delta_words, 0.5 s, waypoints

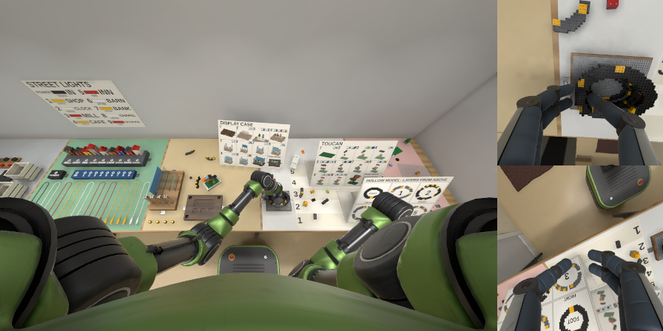R 499 723 122, 0 100 0, -93 0 38, 24, tips 0 -21 146, 12 20 147, -12 20 147. L 122 891 325, -2 100 0, 100 2 -3, 21, tips 0 19 146, 12 -18 147, -12 -18 147. Base. Head 0 59. Camera 960, 0 86 51, 100 0 0

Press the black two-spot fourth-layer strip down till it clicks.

R right 0 open 1i500500501m500500500 L right 5 up 12 away 1 close 1t500500500i500500500m500500500 B500500500
